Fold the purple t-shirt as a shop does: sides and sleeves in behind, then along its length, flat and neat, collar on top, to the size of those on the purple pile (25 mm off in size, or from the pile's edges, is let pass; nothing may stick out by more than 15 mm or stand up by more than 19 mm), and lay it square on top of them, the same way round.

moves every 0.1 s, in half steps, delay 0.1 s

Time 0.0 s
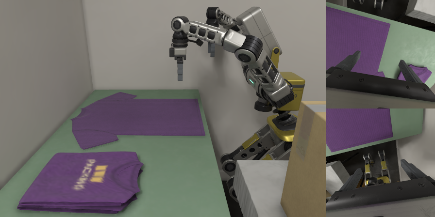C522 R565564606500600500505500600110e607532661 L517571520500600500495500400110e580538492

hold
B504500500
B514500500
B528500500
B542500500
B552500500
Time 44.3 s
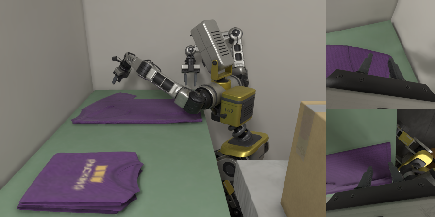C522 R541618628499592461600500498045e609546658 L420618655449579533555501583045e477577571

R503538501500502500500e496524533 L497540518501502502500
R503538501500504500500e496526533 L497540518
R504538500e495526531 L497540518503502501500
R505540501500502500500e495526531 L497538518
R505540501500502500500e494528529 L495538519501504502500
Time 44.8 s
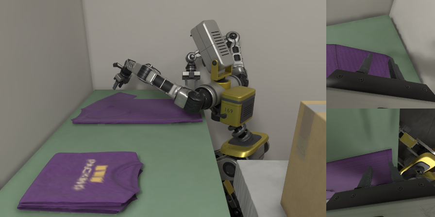C522 R542628628499592461600500496045e608552665 L419627660449578535557500582045e477581574

R505538501e496530528 L496540521
R504534500500502500500e497528525 L497536518
R503522501e498516515 L499520510
R501510502e499506505 L499508505
Re501502502 L500504504500502500500
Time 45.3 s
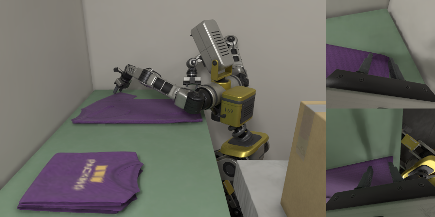C522 R543635628498592462600500495045e607558671 L418635664449578536558500582045e478588579

L499504503
hold
hold
hold
L500504507
L498506508
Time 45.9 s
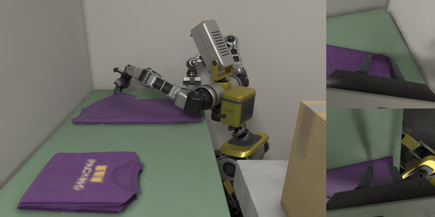C522 R543635628498592462600500495045e607558672 L418635663449578537558500581045e477588579

L500506507
hold
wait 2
L499506503
R500506504 L499508503
L498510504
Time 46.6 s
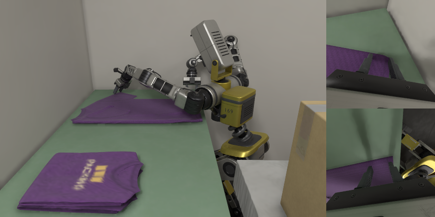C522 R543635628498592462600500495045e607558672 L418635664449577537558500581045e478589579

L499512505
R500506504 L500514504
R500508504 L500512504
L499512503
L500516504
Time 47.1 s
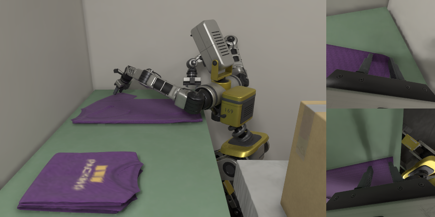C522 R543636628498592462600500495045e607558672 L418637664449577537558500581045e477589579

R500508504
hold
R498508504497502499494 L498516504499500498494
R496506505
R494506506499500498495 L498516501496500498494
